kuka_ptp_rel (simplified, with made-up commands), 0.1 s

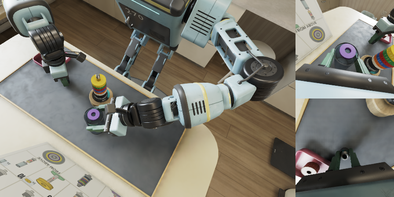R joints 127 29 -98 97 -87 84 -73, 525 -115 865, 1 -1 -100, 62 78 0, 27. L joints -43 136 63 98 135 -23 137, 611 101 930, 33 -75 -57, -91 -41 0, 57. Torso joints 345. Base. Camera 742 280 1476, -48 -11 -87, -49 86 16

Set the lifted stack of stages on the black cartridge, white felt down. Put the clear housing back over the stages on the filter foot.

R: PTP_REL {A1 0.48, A2 0.06, A3 0.35, A4 0.04, A5 0.45, A6 0.50, A7 -0.28}
R: GRIP(15.7)
L: PTP_REL {A1 0.47, A2 -0.08, A3 -0.01, A4 0.07, A5 0.09, A6 -0.30, A7 0.22}
L: GRIP(45.2)
